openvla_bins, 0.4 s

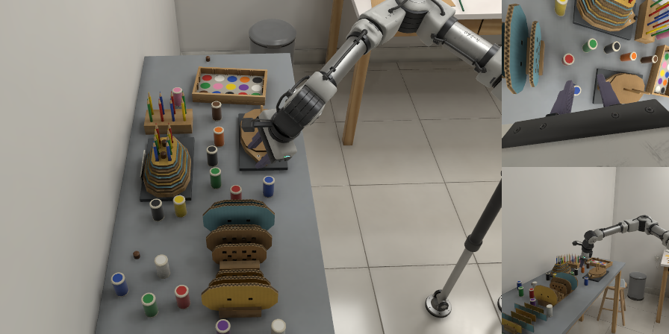R 15 -30 1233, -41 41 81, -34 -90 29, 41. Base. Camera 1032, 0 -69 -72

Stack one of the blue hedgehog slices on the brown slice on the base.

113 157 96 95 178 132 73 128 128 128
